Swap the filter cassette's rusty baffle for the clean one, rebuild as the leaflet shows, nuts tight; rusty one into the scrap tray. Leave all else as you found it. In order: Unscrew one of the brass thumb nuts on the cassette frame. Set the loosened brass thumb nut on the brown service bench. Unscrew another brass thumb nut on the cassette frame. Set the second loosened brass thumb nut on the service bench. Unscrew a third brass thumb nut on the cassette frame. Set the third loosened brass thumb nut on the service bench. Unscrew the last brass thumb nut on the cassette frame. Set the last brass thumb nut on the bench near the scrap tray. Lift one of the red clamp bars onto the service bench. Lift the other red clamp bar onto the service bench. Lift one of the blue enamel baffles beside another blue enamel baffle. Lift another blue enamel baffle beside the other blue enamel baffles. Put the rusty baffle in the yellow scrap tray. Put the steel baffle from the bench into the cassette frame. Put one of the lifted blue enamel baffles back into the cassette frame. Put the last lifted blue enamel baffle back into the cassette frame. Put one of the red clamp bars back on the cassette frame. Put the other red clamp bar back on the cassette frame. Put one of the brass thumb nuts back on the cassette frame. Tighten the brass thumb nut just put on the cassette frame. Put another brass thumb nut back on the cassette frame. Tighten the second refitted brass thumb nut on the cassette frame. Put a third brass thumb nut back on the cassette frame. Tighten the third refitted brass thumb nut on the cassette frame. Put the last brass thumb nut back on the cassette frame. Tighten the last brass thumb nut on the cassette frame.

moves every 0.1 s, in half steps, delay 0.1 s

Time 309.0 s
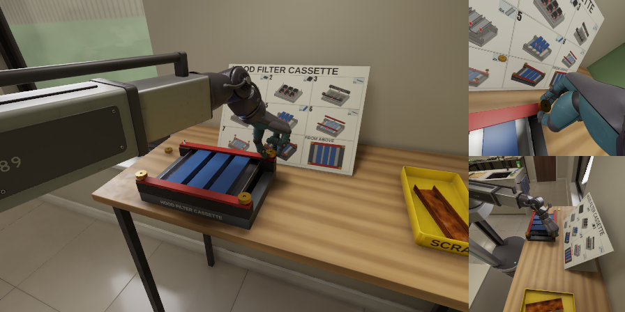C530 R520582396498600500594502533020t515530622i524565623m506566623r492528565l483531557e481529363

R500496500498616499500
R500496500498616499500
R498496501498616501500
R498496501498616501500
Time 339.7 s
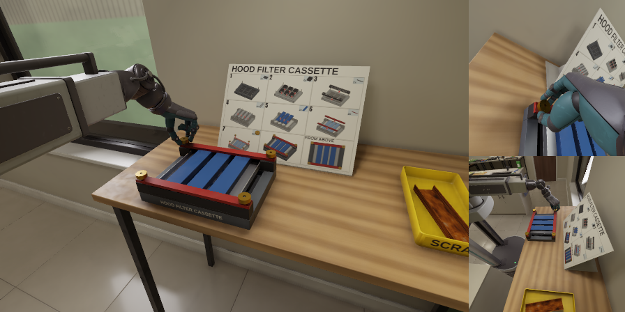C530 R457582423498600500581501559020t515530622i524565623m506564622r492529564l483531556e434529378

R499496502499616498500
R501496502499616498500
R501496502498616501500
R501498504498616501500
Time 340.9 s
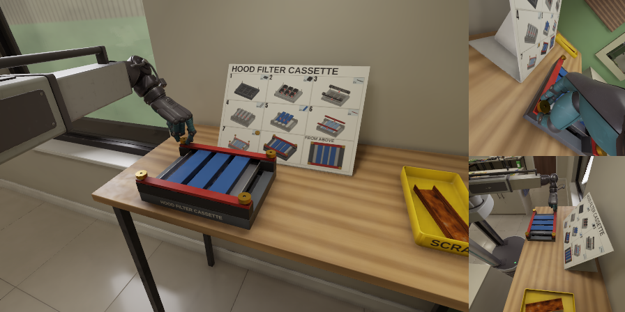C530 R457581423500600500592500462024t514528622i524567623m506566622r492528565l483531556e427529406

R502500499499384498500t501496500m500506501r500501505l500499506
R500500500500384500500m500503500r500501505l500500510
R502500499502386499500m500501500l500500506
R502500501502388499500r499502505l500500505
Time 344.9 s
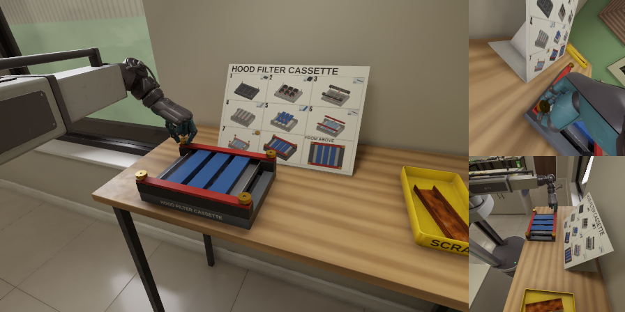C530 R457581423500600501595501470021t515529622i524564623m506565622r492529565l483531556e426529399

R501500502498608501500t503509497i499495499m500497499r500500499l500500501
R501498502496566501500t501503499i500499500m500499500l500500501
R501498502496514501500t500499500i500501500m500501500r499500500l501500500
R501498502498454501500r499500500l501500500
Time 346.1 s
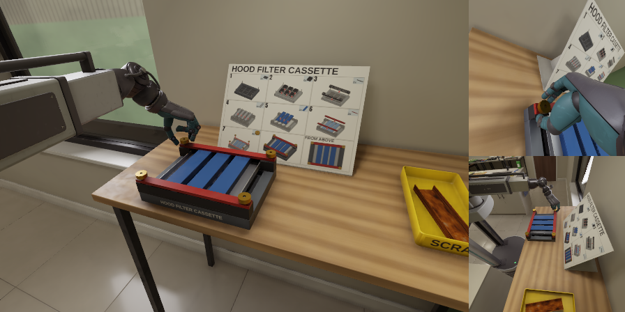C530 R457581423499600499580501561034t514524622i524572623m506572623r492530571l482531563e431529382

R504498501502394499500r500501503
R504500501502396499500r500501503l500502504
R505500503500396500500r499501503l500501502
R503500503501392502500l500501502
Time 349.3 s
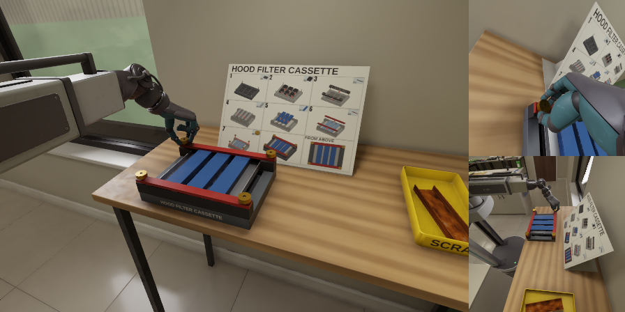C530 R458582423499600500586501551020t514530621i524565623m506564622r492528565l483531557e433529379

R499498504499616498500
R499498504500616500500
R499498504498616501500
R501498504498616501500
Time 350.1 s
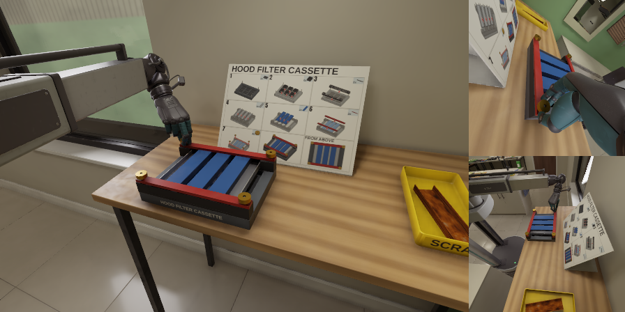C530 R457581423500600500561500421021t514529622i524566623m506564622r492529564l483531556e433529418

R500498500498402501500t501499500i500501500m500501500r500500499l501500500
R500500500499386498500t500499500i500501500m500501500r500500499l501500500
R500500500499384498500t500496500i500503500m500504500l501500500
R500500500500384500500
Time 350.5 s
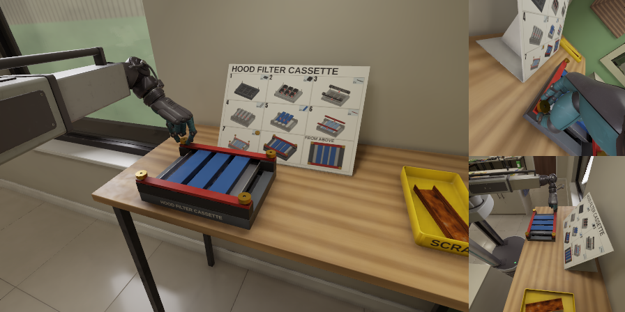C530 R457582423500600500598500481025t515527622i524568623m506566623r492529564l483531556e426529404

R502498501502386499500i500503500m500504500r500500503l500499503
R502498499502384499500r500501507l500500505
R500500500502386499500m501502500r500501506l500501510
R502500499502390499500l500501506
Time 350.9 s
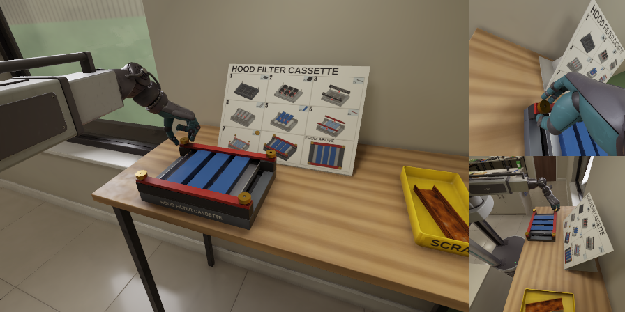C530 R457581423499600499584501554031t514524622i524571623m506570623r492529567l483530558e431529381

R504500501502394499500r499501503l500501508
R505500503502396499500r499501503l500501506
R503500503501396502500r499501503l500501506
R503498503501394502500r500501503
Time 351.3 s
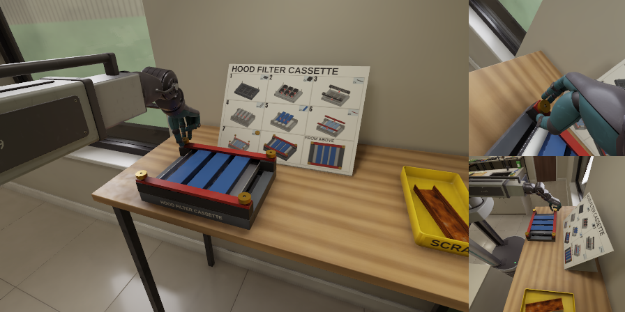C530 R457582423501600499508501600032t514524622i524571623m507571623r491531574l482531567e447529373

R503498503501388502500r500500502
R501500502499386502500r500500502l500501502
R501500502499384502500
R499500504499384502500
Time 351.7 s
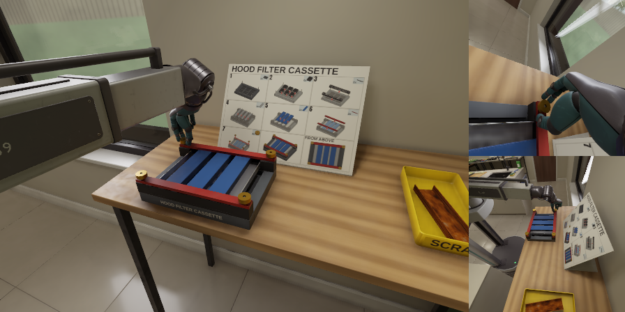C530 R457581423501600500430501572032t514524622i524571623m507571623r491531578l482532570e466529382

R499500504499384502500i500498500
R501500502498384501500t501504500i500495500m500496500
R501500502496386501500i500494500m500493500
R499498502496424501500t500504500i500494500m500496500
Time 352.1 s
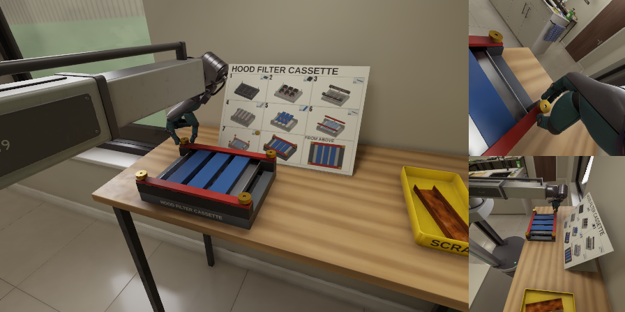C530 R457581423501600501400501492028t515526622i524568623m507570623r491531578l482532570e474529404

R499498502496470501500t500504500i500495499m500496500
Rt500499500i500498500
Rt500504499i499497500r500500498l501500500
R501500502500504500500t501509497i499495499m500497498r500499496l501499496
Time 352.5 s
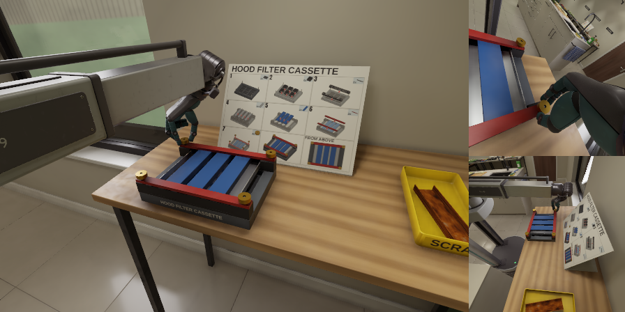C530 R457581423500600500405500468023t515527622i524565623m507565623r491531578l482532570e472529413

R501500502500536500500t501509498m500497499l502499496
R502500501500578500500t501509498i499494499m500496499r500499496l502499496
R502500499502600501500r500499496l502500496
R502500499502606501500i499493499m499495499r500499496l501499496
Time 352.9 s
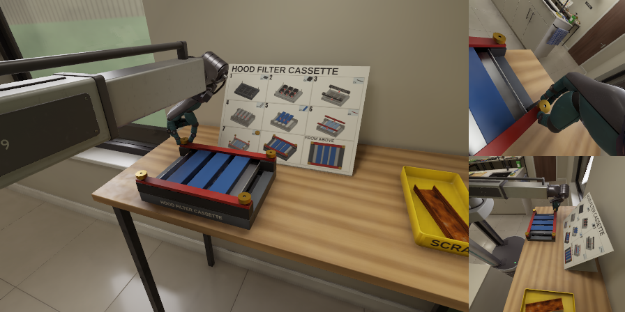C530 R457581423501600499400501507021t515529622i524565623m507565623r492530575l483531566e474529406

R502500499502606499500t501510497m499494498r500499496l501499496
R502500499502606499500t502511497i499493499r500499496l501499496
R502500499502606499500r500499496
R502500499502604499500r500499496l500500498
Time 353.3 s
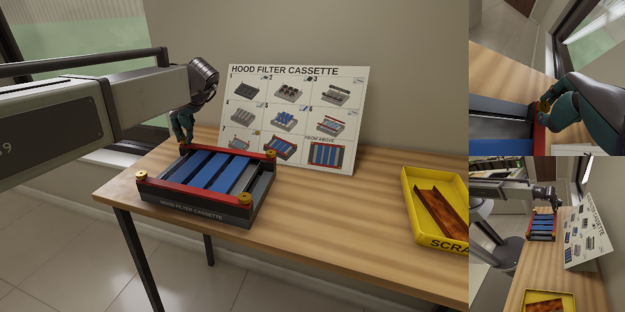C530 R457581423500600499437501578020t515529622i524564623m506565623r492529570l484530560e468529385

R500500500502604499500r500499496l500500498
R500498500502606499500
R499498498501606498500r500500496l500501499
R498498501501604498500
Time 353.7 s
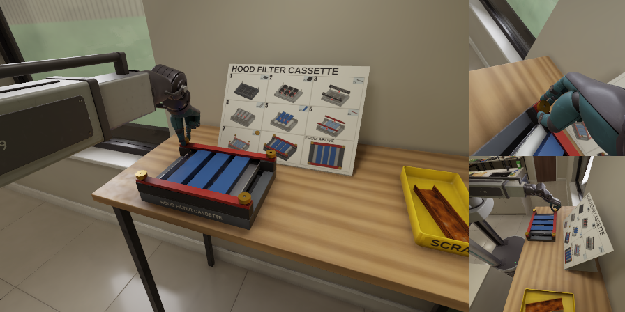C530 R457582423499600499513501599020t515529622i524564623m506565623r492528567l483530558e452529373

R498498501501604498500
R500498500501606498500
R500498500499606498500
R498498501499606498500r500501498l501500500
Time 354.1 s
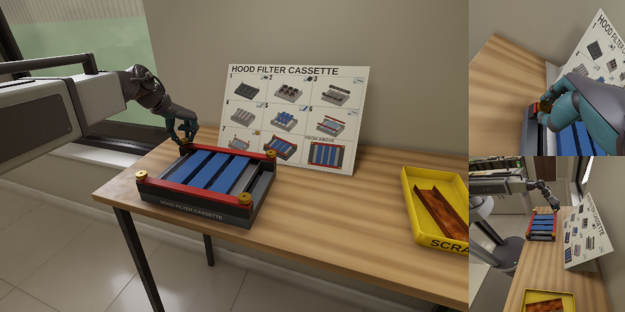C530 R457582423499600500580501559020t514530622i524564623m506565623r492528565l483531557e434529378

R499498502499606498500
R500498500498604499500
R500498500498570499500
R500498500498526499500t504509497m500495498
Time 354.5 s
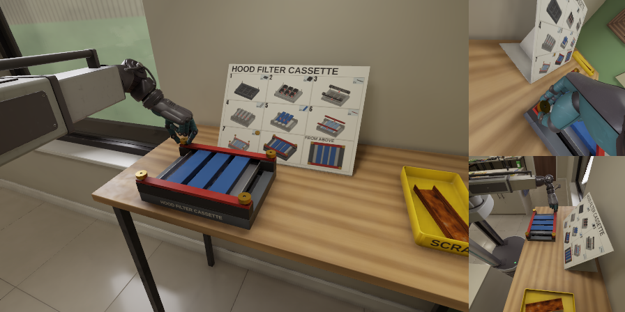C530 R457582423499600501600501493019t513530622i525564623m506565623r492529565l483531556e426529396

Rt505508498i498495499m500496498
Rt506509497i498494499m500495498
R499498498498502501500t506512496i498493498m500494497
R500498500498520501500t506519493i497489497m500490496l500500502
R500498500500542500500t506521492i497487497m500489496l500500501
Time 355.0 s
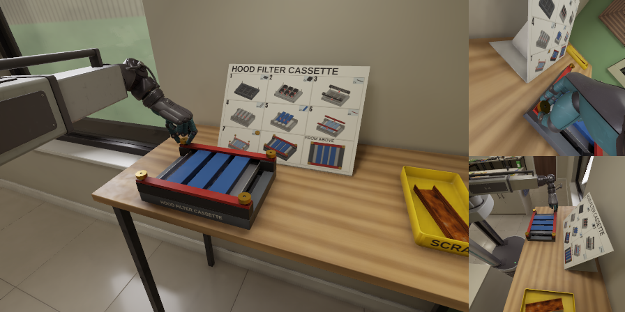C530 R457582423500600500598500481020t514530621i525564623m506565622r492529564l483531556e426529400

R500498500500554500500i497486497
R501500502498556501500m500491497
R499500502498538501500t508521492
hold
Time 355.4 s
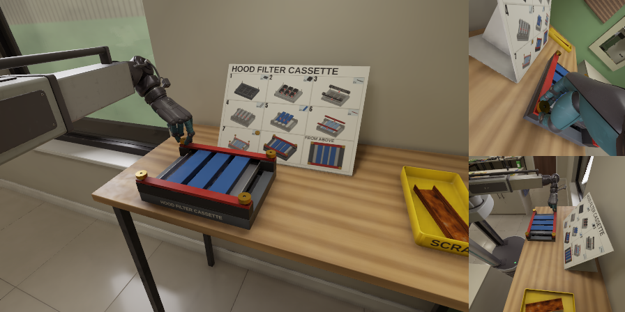C530 R457581423500600500585500447018t512530621i524563623m506563622r492529564l483531557e428529410

Rt511521492m499490496
hold
Rt510519493i498489497m499492496
Rt504508498i499496499m500497499r500500499
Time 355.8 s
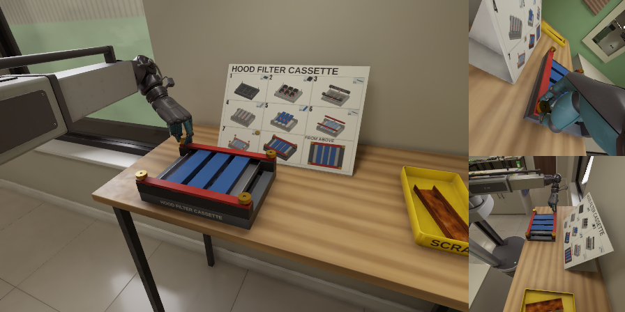C530 R457581423501600500581499442018t512530621i524563623m506563622r492529564l483531557e428530412

Rt499500500i500501500m501500500r500500501
Rt500499500m501501500r499500500
Rt500499500m500501500r500500499
R501500502t501499500i499500500m500501500r500500499
Rt500497500i499502500m500502500
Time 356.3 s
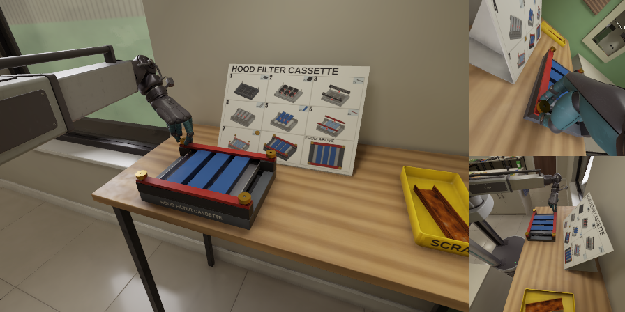C530 R457581423500600500581500442022t511529622i525565623m507565623r492529565l483531557e428529412

Rt501494500i499507500m500506500r500500502l500500502
Rt502493500i499510499m500509500r499501507l500500506
Rt503496500i500507499m499506500r499501506l500499507
Rt503498500i500502499m499502500l500501508
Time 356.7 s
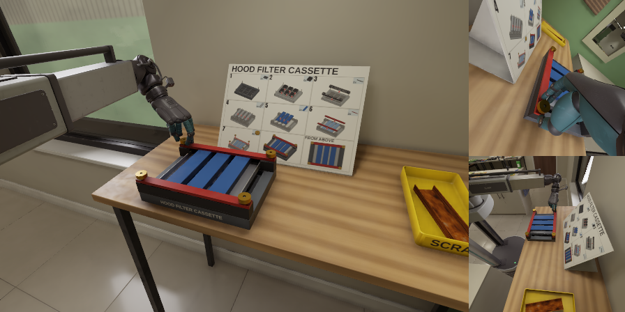C530 R457581423500600500581500442035t512523622i523573623m507573623r492529569l483531560e428529412

R502494499i500499500r500501503l500501504
R502484499m500499500r500501503l500501503
R499472498500490500500t501496500i500503500m500504500r500501503l500501502
R497458490500474500500t501493500i500507500m500507500r500501503l500501502
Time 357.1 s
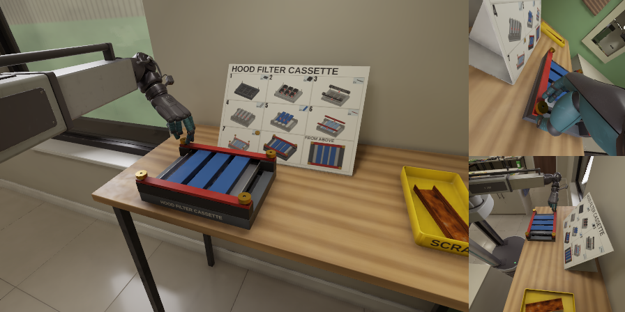C530 R457579423500600500582500443037t515522622i523573623m506573623r492531574l482531566e428528412

R493450473500458500500t500490500i500510500m500510500l500501502
R487446452500444500500t500491500i500509500m500508500r500500502l500501504
R481442435500434500500
R478438425500426500500l500500502
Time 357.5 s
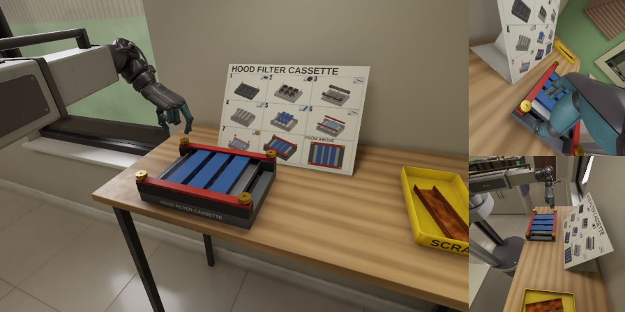C530 R454568415500600500597500476057t515512622i523584623m506584623r492531577l482532569e424519397

R481442430500432500500l500500501
R487460452499454498500l500500501
R493480475500474500500
R498494492
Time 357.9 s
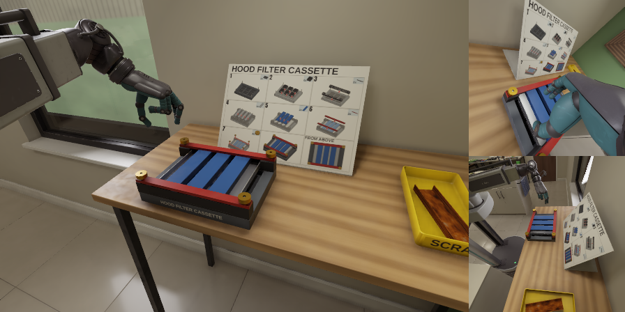C530 R451557403500600500599500517060t515510622i523585623m506585623r492531578l482532570e420509370

R502500499500498500500
hold
R501500502
hold
hold
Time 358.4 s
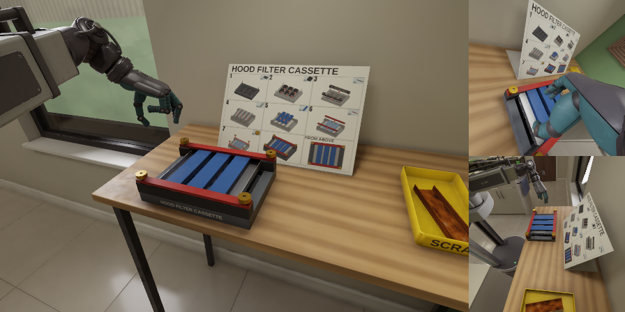C530 R450556401500600500598500522060t515510622i523585623m506585623r492531578l482532570e420509367

hold
hold
hold
hold
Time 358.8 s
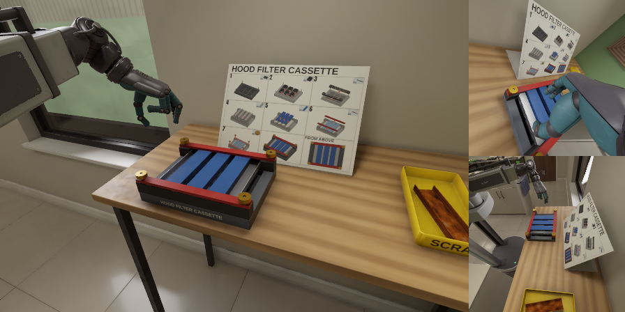C530 R450556401500600500598500522060t515510622i523585623m506585623r492531578l482532570e420509367

hold
hold
hold
hold
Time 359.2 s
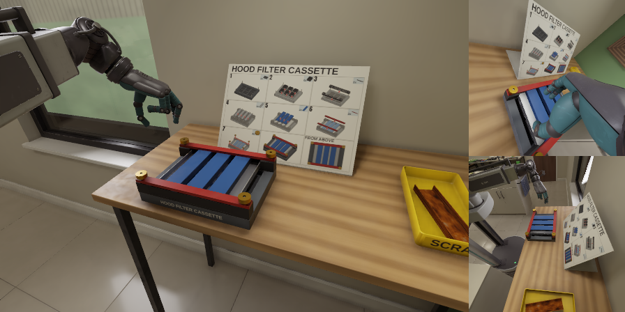C530 R450556401500600500598500522060t515510622i523585623m506585623r492531578l482532570e420509367

done
